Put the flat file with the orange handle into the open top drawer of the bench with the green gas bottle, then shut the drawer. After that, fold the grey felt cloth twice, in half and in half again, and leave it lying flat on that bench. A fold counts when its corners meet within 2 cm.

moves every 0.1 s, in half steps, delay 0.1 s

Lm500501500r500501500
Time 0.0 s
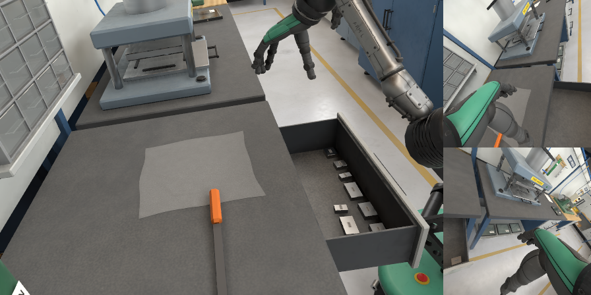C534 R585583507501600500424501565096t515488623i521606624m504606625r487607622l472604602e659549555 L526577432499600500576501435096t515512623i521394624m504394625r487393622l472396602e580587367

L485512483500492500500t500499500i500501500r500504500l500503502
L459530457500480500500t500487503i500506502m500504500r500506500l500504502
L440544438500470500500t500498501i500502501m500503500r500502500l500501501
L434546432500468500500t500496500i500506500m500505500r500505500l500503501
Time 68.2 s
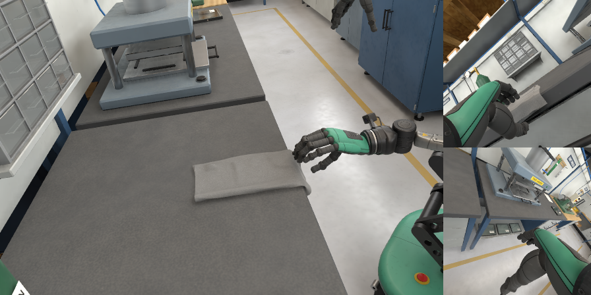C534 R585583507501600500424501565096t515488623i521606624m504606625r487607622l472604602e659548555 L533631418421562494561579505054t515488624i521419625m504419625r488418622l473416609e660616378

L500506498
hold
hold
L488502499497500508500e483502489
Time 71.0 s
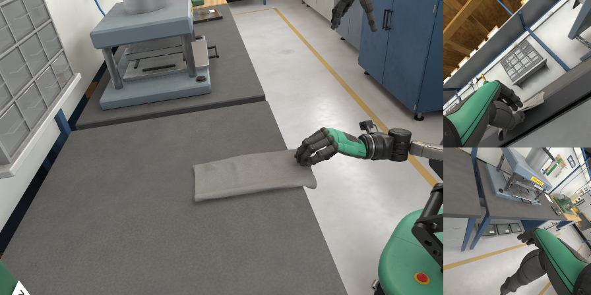C534 R585583507501600500424501565096t515488623i521606624m504606625r487607622l472604602e659548555 L531628417414550493550587504006t515465625i521443626m504443625r488445622l472443610e653614370

Lt500495500i500506499m500505500r500505500l500506500
Lt500494500i500507498m500505500r500505500
Lt500492499m500506499
Lt500491497m500502498
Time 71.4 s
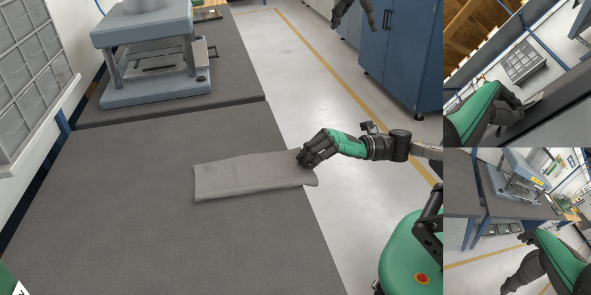C534 R585583507501600500424501565096t515488623i521606624m504606625r487607622l472604602e659548555 L532629417414550493550587504000t515462626i522448626m504449627r488452622l472450610e653614370

Lt501484494i499509496m500504497
Lt502478491i498513495m500506496
hold
Lt502479492
hold
L498492500500500496500
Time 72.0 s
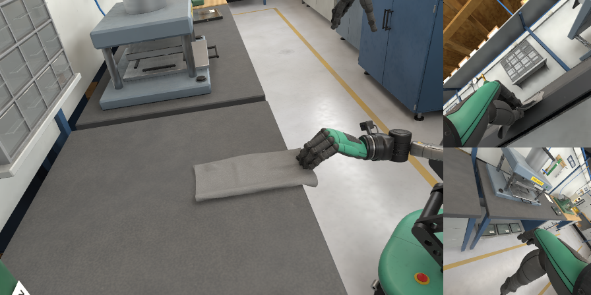C534 R585583507501600500424501565096t515488623i521606624m504606625r487607622l472604602e659548555 L532629417414550493550587504000t515460625i521448626m503450625r488453621l472451610e653614370

L490468497501498482500
L482442497504498468500e479500489
L474432498504500462500e440494464
L468436500503502460500e407488452
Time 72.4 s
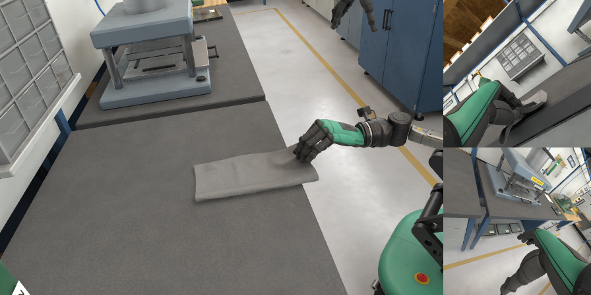C534 R585583507501600500424501565096t515488623i521606624m504606625r487607622l472604602e659548555 L529621417422562493562578506000t514460625i521448626m503450625r488453621l472451610e652615370

L460444499503502458500e386488460
L452448499503500458500e373486474
L444452498503500458500e367482487
L438456498503500460500e364476499
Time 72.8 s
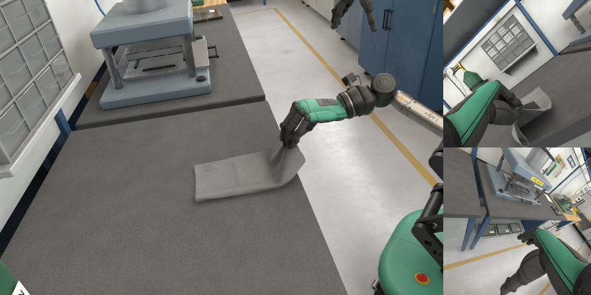C534 R585583507500600500424501565096t515488623i521606624m504606625r487607622l472604602e660548555 L520610416445584495583555507000t514460625i521448626m503450625r488453621l472451610e623611362

L432464496505500460500e369466505
L426470495505500460500
L422476495505500460500
L422484495503500460500
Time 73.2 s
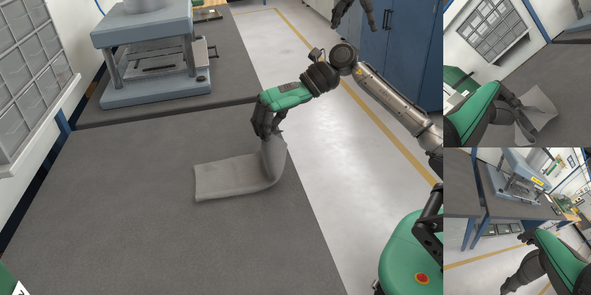C534 R585583507500600500424501565096t515488623i521606624m504606625r487607622l472604602e660548555 L508604415468595497594532507000t514460625i521448626m503450625r488453621l472451610e603605363

L420492495503500460500
L428496493504500466500
L458498495503500480500
L486502499
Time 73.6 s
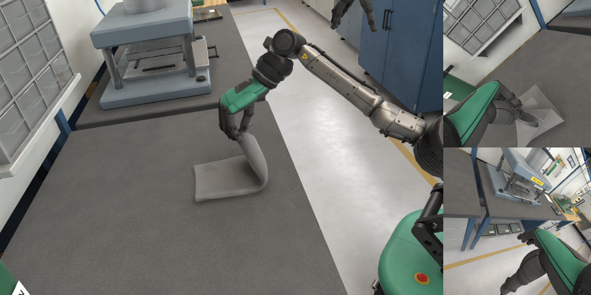C534 R584583507501600500424501565096t515488623i521606624m504606625r487607622l472604602e659548555 L493602414494600499600506508000t514460625i521448626m503450625r488453621l472451610e581589367

hold
hold
L502500500
hold
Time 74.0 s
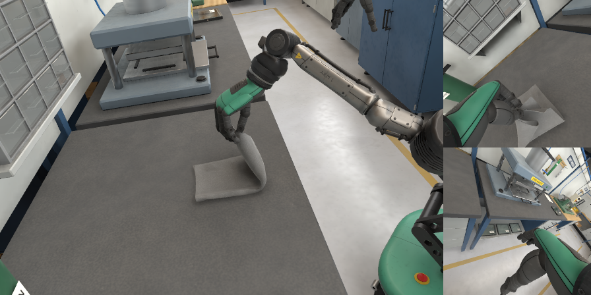C534 R585583507501600500424501565096t515488623i521606624m504606625r487607622l472604602e659548555 L493603414494600499600506508000t514460625i521448626m503450625r488453621l472451610e582590367

hold
hold
hold
hold
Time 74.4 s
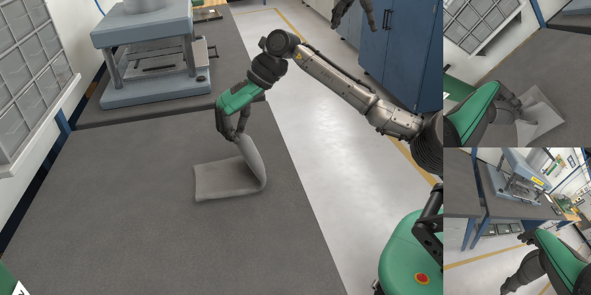C534 R585583507501600500424501565096t515488623i521606624m504606625r487607622l472604602e659548555 L493603414494600499600506508000t514460625i521448626m503450625r488453621l472451610e582590367

hold
hold
hold
hold
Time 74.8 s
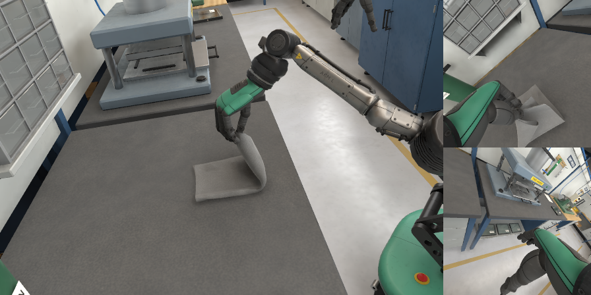C534 R585583507501600500424501565096t515488623i521606624m504606625r487607622l472604602e659548555 L493603414494600499600506508000t514460625i521448626m503450625r488453621l472451610e582590367

hold
hold
hold
hold
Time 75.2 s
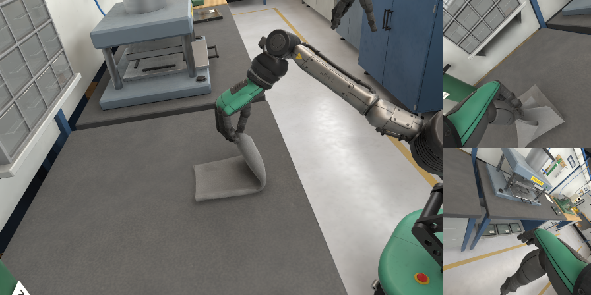C534 R585583507501600500424501565096t515488623i521606624m504606625r487607622l472604602e659548555 L493603414494600499600506508000t514460625i521448626m503450625r488453621l472451610e582590367

hold
hold
hold
L472510500501500486500
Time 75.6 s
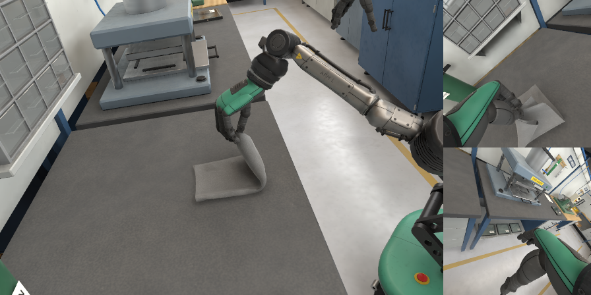C534 R585583507501600500424501565096t515488623i521606624m504606625r487607622l472604602e659548555 L493603414494600499600506508000t514460625i521448626m503450625r488453621l472451610e582590367

L444520496502498472500
L427528489502498466500
L429538489504498468500
L440540496504500472500
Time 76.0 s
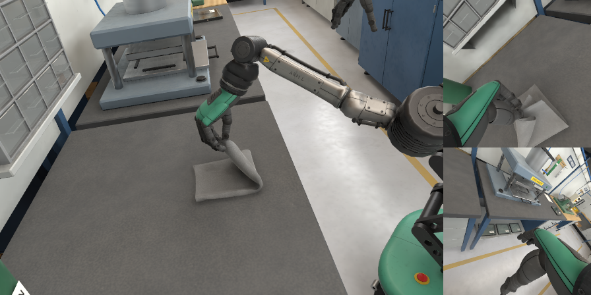C534 R585583507501600500424501565096t515488623i521606624m504606625r487607622l472604602e659548555 L481609412516599501598484509000t514460625i521448626m503450625r488453621l472451610e570583377

L454538499501502480500
L474524500501502488500
L490510501
hold
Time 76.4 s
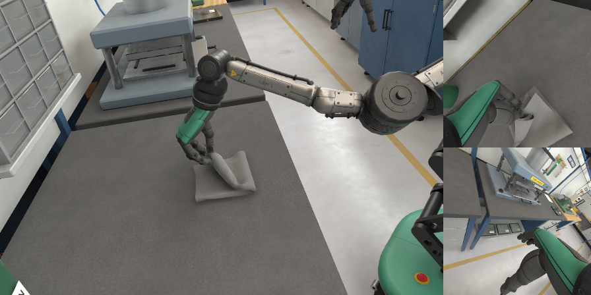C534 R585583507501600500424501565096t515488623i521606624m504606625r487607622l472604602e659548555 L475614412526596502596474508000t514460625i521448626m503450625r488453621l472451610e565581388

L500500500
hold
hold
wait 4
L492516499500500504500
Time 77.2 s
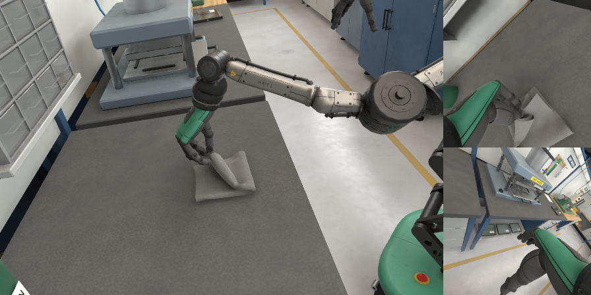C534 R585583507501600500424501565096t515488623i521606624m504606625r487607622l472604602e659548555 L475614412526597502596474508000t514460625i521448626m503450625r488453621l472451610e565581388

L484530499499500508500
L482538499499500510500
L484534497499500510500
L488532497499500508500
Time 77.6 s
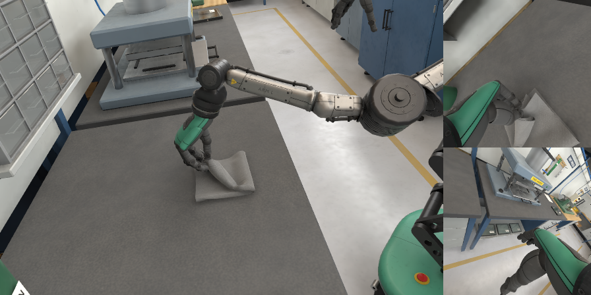C534 R585583507501600500424501565096t515488623i521606624m504606625r487607622l472604602e659548555 L472619412522598501597478508000t514460625i521448626m503450625r488453621l472451610e565583388

L490528499500500506500
L494518500
hold
hold
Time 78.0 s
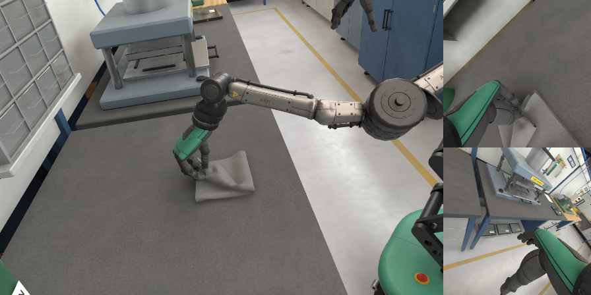C534 R585583507501600500424501565096t515488623i521606624m504606625r487607622l472604602e659548555 L470625412518598501598482508000t514460625i521448626m503450625r488453621l472451610e566585388

hold
Lt503482493i499512495m501504498r500499500
Lt502490496i499505498m501500499r500495500l500495500
Lt501500499i500496500m501495500r500492500l500492500
Lt501504500i499494500m501494500r500492500l500491500
Lt501505500i500495499m500494500r500493500
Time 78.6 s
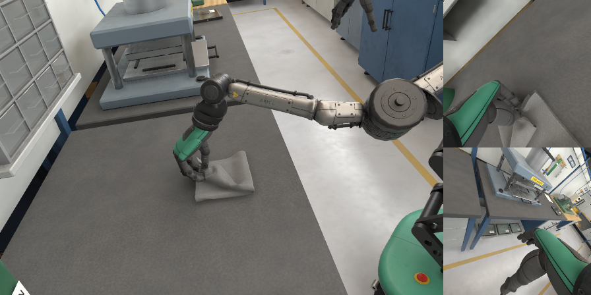C534 R585583507501600500424501565096t515488623i521606624m504606625r487607622l472604602e659548555 L470625412517598501598483508000t514460624i521446626m504447625r488449621l472446610e566585388

Li500498499m500497500
Lt500501500
hold
Lt500503500i500497500m500498500r500497500l500496500
hold
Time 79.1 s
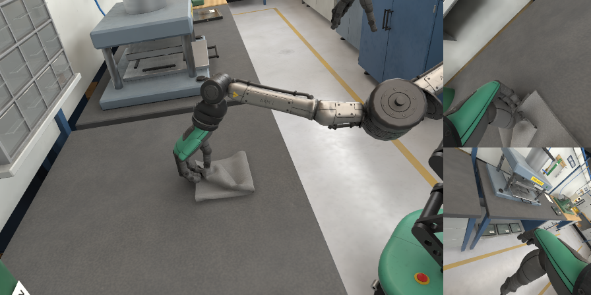C534 R585583507501600500424501565096t515488623i521606624m504606625r487607622l472604602e659548555 L470625412517598501598483508007t515464624i521442625m504442625r488442621l472441610e566585388

Lm500498500
Lt500501500
L498500500500500504500t500503500i500497500m500497500r500497500l501497500
L494500500499500512500
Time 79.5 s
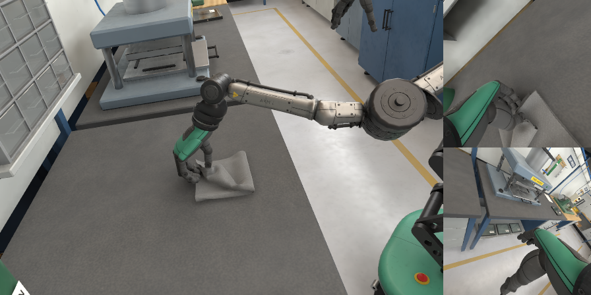C534 R585583507501600500424501565096t515488623i521606624m504606625r487607622l472604602e659548555 L470625412517599501598483508013t515467624i521439625m504439625r488438621l472436610e566585388

L490500497499500516500t500505500i500495500m500495500r500495500l500496500
L490500497499500516500
L484498499499500518500t500505500i500496500m500495500r500496500l500496500
L474494498499500520500i500497500r500497500l500496500
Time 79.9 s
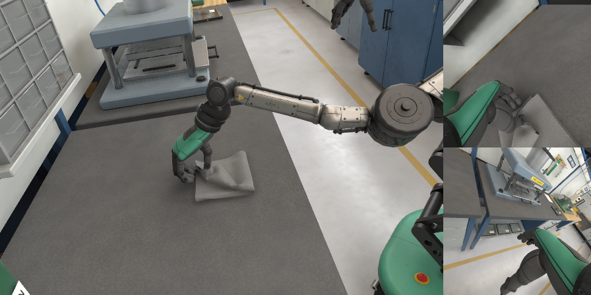C534 R585583507501600500424501565096t515488623i521606624m504606625r487607622l472604602e659548555 L468625412507600500599493508022t515472624i521434625m504434625r488434621l472432610e568587385

L470482498497498522500t500505500i500496500m500495500r500496500l500495500
L472466496496496526500t500505500i500495500m500496500r500495500l500495500
L480450497496494528500m500496500l500496499
L490442497498492528500t500505500i500495500m500495500r500494500l500495499
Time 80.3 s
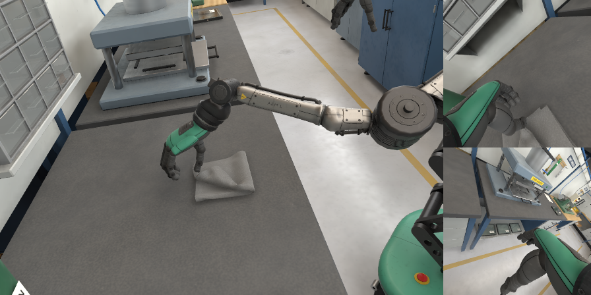C534 R585583507501600500424501565096t515488623i521606624m504606625r487607622l472604602e659548555 L461619411488599498599512510035t515478624i521428625m504428625r488428621l472426609e569587383

L498444500498490526500t500504500i500496500l500496500
L504456502497488520500t500506500i500495500m500495500r500495500l500495500
L506472504497490514500
L504488502
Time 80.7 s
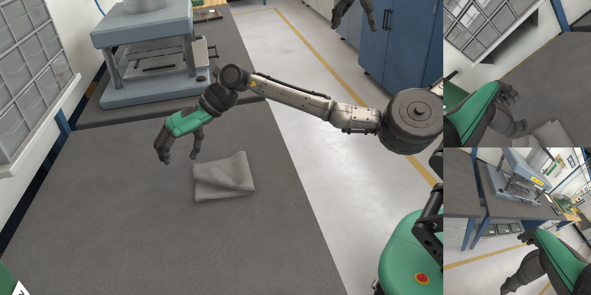C534 R585583507501600500424501565096t515488623i521606624m504606625r487607622l472604602e659548555 L460609411473596495595527517046t515484624i521423625m504423625r488422621l472420609e571587379

hold
L500500500
hold
L514500499500492504500t500502500i500497500m500497500r500497500l500497500
L540502497497480512500e520500467
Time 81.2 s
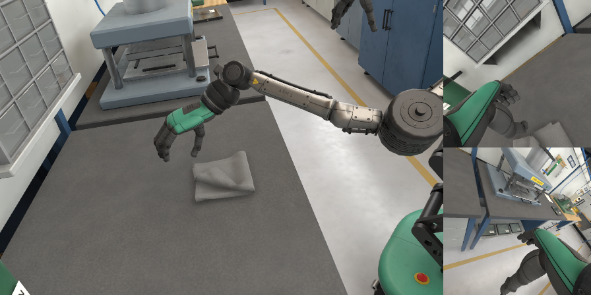C534 R585583507501600500424501565096t515488623i521606624m504606625r487607622l472604602e659548555 L460609411473596494594528517048t515485624i521422625m504422625r488421621l472420609e571587379

L561506494495470520500t500504500i500496500m500496500r500496500l500497500
L569506495493468522500m500498500l500498500
L571516493493466520500
L571526491491464517500
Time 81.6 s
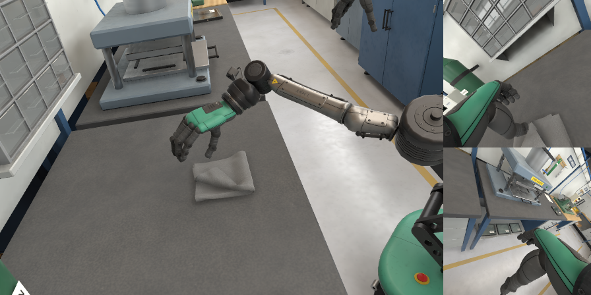C534 R585583507501600500424501565096t515488623i521606624m504606625r487607622l472604602e659548555 L470610410463592486586539532055t514488624i521418625m504418625r488417621l472416609e576588372

L563536490491468513500
L545538489493476510500
L523538487496486504500
L503534486
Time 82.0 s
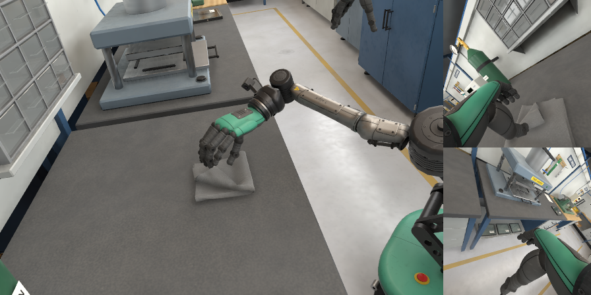C534 R585583507501600500424501565096t515488623i521606624m504606625r487607622l472604602e660548555 L482616408458587473573550547056t514489624i521418625m504418625r488417621l472415609e580592370

L491526487500498500500
L483516485500498500500
L481508485
L479500483
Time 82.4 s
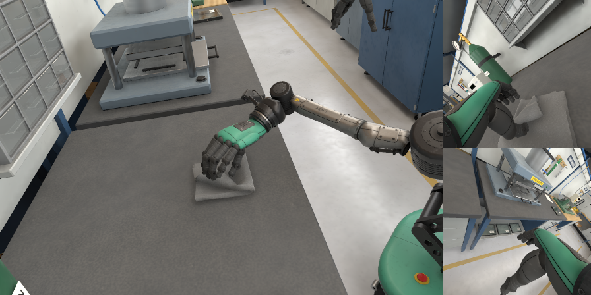C534 R585583507501600500424501565096t515488623i521606624m504606625r487607622l472604602e659548555 L481622405459586471571550549056t514489624i521418625m504418625r488417621l472415609e581594371

L479494485
L477488484e492488499
L477484482
L475478480
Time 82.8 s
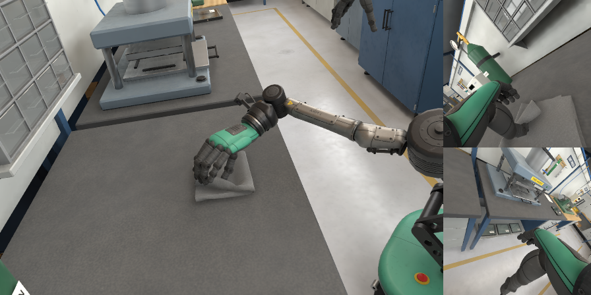C534 R585583507501600500424501565096t515488623i521606624m504606625r487607622l472604602e659548555 L476621401459586471571550549056t514489624i521418625m504418625r488417621l472415609e579592371

L471478478
L466480474
L462480469500502500500m500499500l500499500
L460476467502504498500
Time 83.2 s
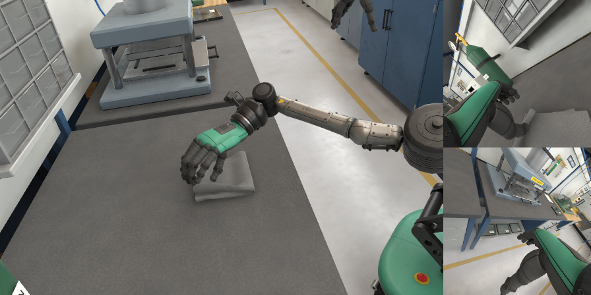C534 R585583507501600500424501565096t515488623i521606624m504606625r487607622l472604602e659548555 L471617397459586471571550549056t514489624i521418625m504418625r488417621l472415609e578591372

L468462472504508494500t500502500i500497500m500497500r500498500l501498500
L479444483507516488500m500498500
L496436496509520487500t500503500i500497500m500497500r500497500l501500501
L509436509509520487500l500500501e502456472
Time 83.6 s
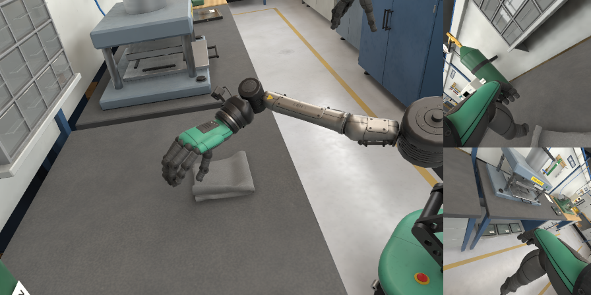C534 R585583507501600500424501565096t515488623i521606624m504606625r487607622l472604602e659548555 L464608391462590477578544545060t514490624i521415625m504415625r487415621l473413609e576585370

L513456513507516490500l500499500
L507478509502510494500
Ll500498499
L500500500l499496499
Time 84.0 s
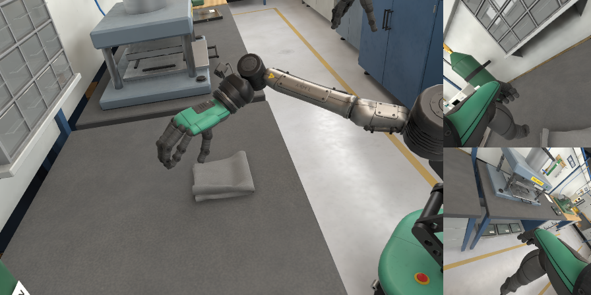C534 R585583507501600500424501565096t515488623i521606624m504606625r487607622l472604602e660548555 L466601394466592484584538538063t514492624i521414625m504414625r487414621l473414610e576580367

hold
L501514508500492502500t501499500i500501500m500501500r500501500l500501500
L502542526498478506500l500501500
L499562538493470510500t500498500i500502500l500502500
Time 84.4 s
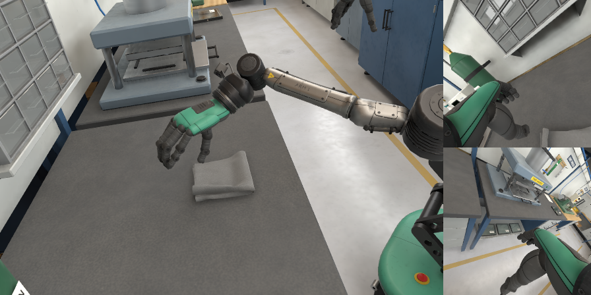C534 R585583507501600500424501565096t515488623i521606624m504606625r487607622l472604602e660548555 L466603394466592483583538541063t515492624i521415625m504414625r487414621l473413610e575584370

L497564540493468510500t500493500i500504500m500502500r500501500
L500558528493474508500t500499500i500501500m500501500
L501548512496480506500i500499500
L500538494496484506500t500503500
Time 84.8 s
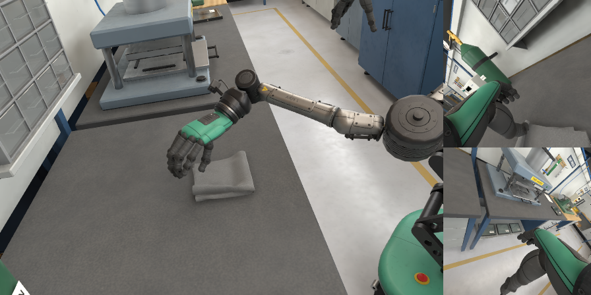C534 R584583507501600500424501565096t515488623i521606624m504606625r487607622l472604602e659548555 L466616401465589472570545555057t515488624i521417625m504416625r488415621l473414609e572592382

L497530484498488504500
L495522478498494502500
L494508474
L494500472
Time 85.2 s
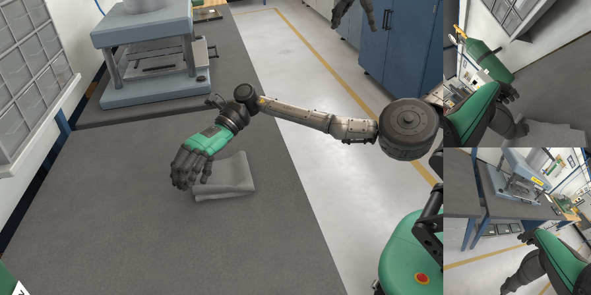C534 R585583507501600500424501565096t515488623i521606624m504606625r487607622l472604602e660548555 L465621398465588468565547559060t515490624i521416625m504416625r488415621l473414609e572594384

L496498472
L496496472
L496496472
L498496470
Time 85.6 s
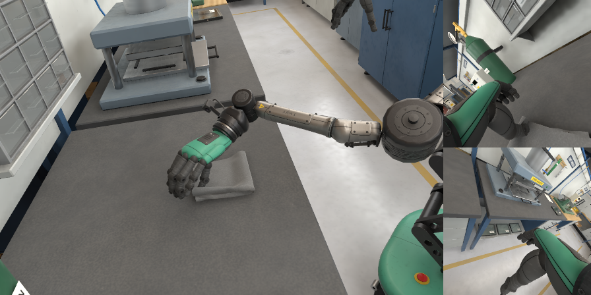C534 R585583507501600500424501565096t515488623i521606624m504606625r487607622l472604602e660548555 L464621392465588468565548559060t515490624i521416625m504416625r488415621l473414609e573592381

L498496470
L498492470
L500490468
L502476472502506498500t500502500i500498500m500498500r500498500l500498500
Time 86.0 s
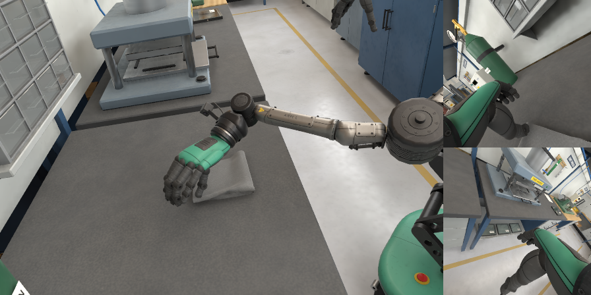C534 R585583507501600500424501565096t515488623i521606624m504606625r487607622l472604602e660548555 L463620386465588468565547559060t515490624i521416625m504416625r488415621l473414609e574591378

L501450484506518494500e509458452
L502432500507528492500t500503500i500497500m500497500r500497500l500497499
L509432517507530490500
L514442527505528490500t500503500i500497500m500497500r500497500l500497499
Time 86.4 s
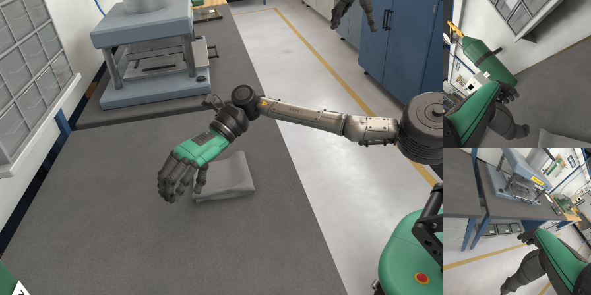C534 R585583507501600500424501565096t515488623i521606624m504606625r487607622l472604602e659548555 L464610383465590475574543551065t515493624i521413625m504413625r487412621l473411609e576582368

L514448533505528492500
L510460529502522494500t500502500
hold
L502494504
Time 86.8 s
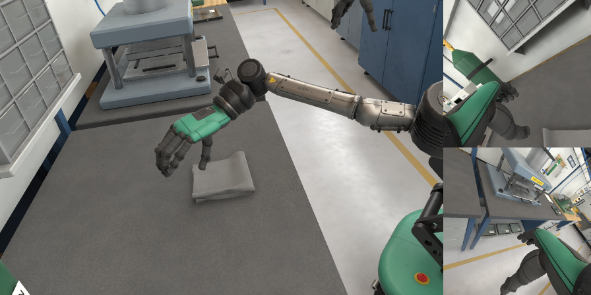C534 R585583507501600500424501565096t515488623i521606624m504606625r487607622l472604602e660548555 L466601389466592483584538539069t515495624i521411625m504411625r487410621l472408608e578577364

L500500500502500500500
hold
L502500498
hold
